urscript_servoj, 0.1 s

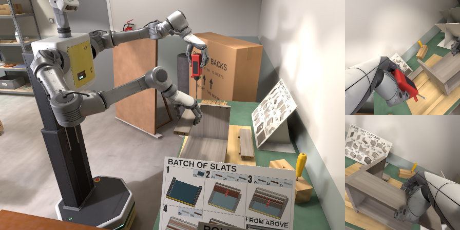R joints 56 58 -49 101 54 -68 62, 749 -260 1013, 1 21 -98, 100 -7 -1, 53, tips 13 17 134, 25 86 135, 7 86 135, -11 86 131. L joints 92 37 -65 90 65 -81 62, 753 12 1176, 0 0 -100, -98 18 0, 35, tips 14 -25 134, 25 -76 136, 6 -77 135, -11 -66 130. Torso joints 856. Base. Camera 896 -1190 1509, -20 87 -45, 98 21 -3
servoj([0.9799, 1.0056, -0.8545, 1.7671, 0.9413, -1.1820, 1.0767]) # right
rq_move(124) # right
set_thumb([0.013, 0.017, 0.134]) # right
set_index([0.025, 0.086, 0.135]) # right
set_middle([0.007, 0.086, 0.135]) # right
set_ring([-0.011, 0.086, 0.131]) # right
servoj([1.6001, 0.6519, -1.1415, 1.5652, 1.1319, -1.4116, 1.0747]) # left
rq_move(169) # left
set_thumb([0.014, -0.025, 0.134]) # left
set_index([0.025, -0.076, 0.136]) # left
set_middle([0.006, -0.077, 0.135]) # left
set_ring([-0.011, -0.066, 0.130]) # left
set_torso([0.856])
set_base([0.000, 0.000, 0.0000])

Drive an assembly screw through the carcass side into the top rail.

servoj([0.9795, 1.0060, -0.8548, 1.7700, 0.9381, -1.1828, 1.0794]) # right
rq_move(161) # right
set_thumb([0.019, 0.071, 0.112]) # right
set_index([0.023, 0.053, 0.126]) # right
set_middle([0.006, 0.066, 0.130]) # right
set_ring([-0.011, 0.078, 0.130]) # right
servoj([1.5961, 0.6580, -1.1351, 1.5673, 1.1353, -1.4110, 1.0814]) # left
rq_move(206) # left
set_thumb([0.017, -0.075, 0.110]) # left
set_index([0.022, -0.046, 0.125]) # left
set_middle([0.006, -0.057, 0.127]) # left
set_ring([-0.012, -0.067, 0.130]) # left
